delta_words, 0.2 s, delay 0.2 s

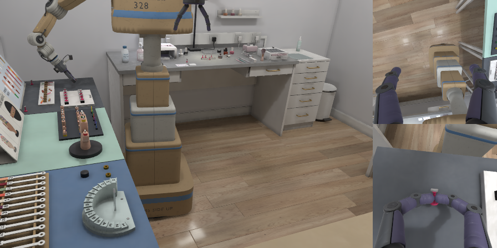R -618 622 1809, 53 82 23, 42 -1 -91, 0, tips 0 -9 129, 0 7 130. L 38 225 1450, 0 100 0, -98 0 -19, 126, tips 0 75 146, 0 -74 147. Base. Camera 1412, 2 43 90, 100 -5 0

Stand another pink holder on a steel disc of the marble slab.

R right 11 up 1 away 26 tipaway 13 ccw 38 tipright 12t500502499i500497498 L right 1 tipaway 0 B500500500
